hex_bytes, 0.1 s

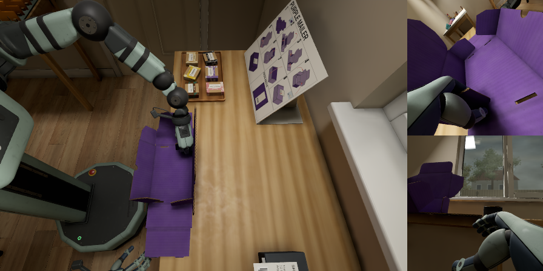R -212 742 -23, 51 40 76, 78 -59 -22, 66, tips 12 0 104, 18 78 106, 3 78 105, -11 79 102. L -80 683 313, -9 100 -4, -32 1 95, 0, tips 13 -29 103, 17 -40 104, 4 -40 103, -10 -40 102. Base. Camera 1476, 0 88 48, 100 0 0

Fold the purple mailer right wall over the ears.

83E84384D8008008001548007E480080081D80080D81980080080F800800800800800800800FFF800800800800800800800800800800800800800800800
